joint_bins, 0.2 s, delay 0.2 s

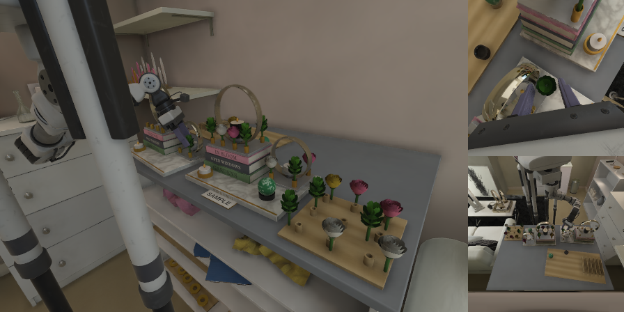R joints -81 62 85 138 97 91 23, 578 -27 87, 9 -41 -91, -98 -21 0, 47. Torso joints 664. Base. Camera -133 -405 351, 88 26 -39, 25 -96 -7

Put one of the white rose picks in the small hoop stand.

132 135 108 130 111 136 126 109 129 128 128 128
